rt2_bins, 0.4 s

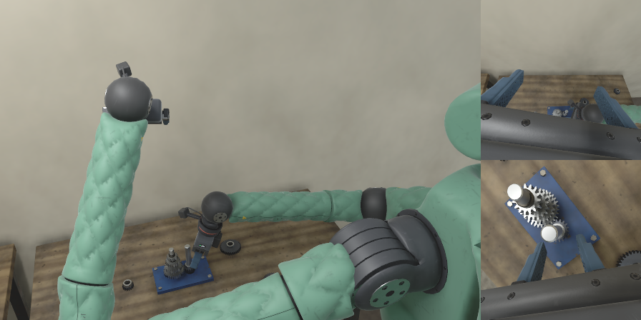R 594 480 888, 15 31 -94, 90 -44 0, 47. L 562 587 1381, 80 -11 -59, -20 -98 -8, 110. Camera -438 647 1852, 82 -25 -52, -30 -95 -2

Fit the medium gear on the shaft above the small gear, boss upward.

0 145 61 132 129 128 115 144 128 128 128 128 128 128 0
